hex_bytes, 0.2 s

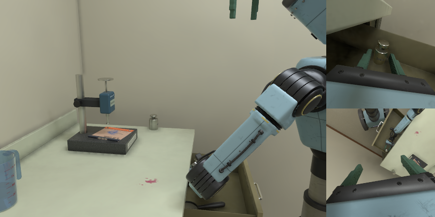R 297 -78 1052, 0 100 0, -81 0 -59, 110. L 161 585 1144, -5 20 98, 100 1 5, 50. Camera 619, 0 26 97, 100 0 0

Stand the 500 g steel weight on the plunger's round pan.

80080080080080080000081A7FB8868008008008C3
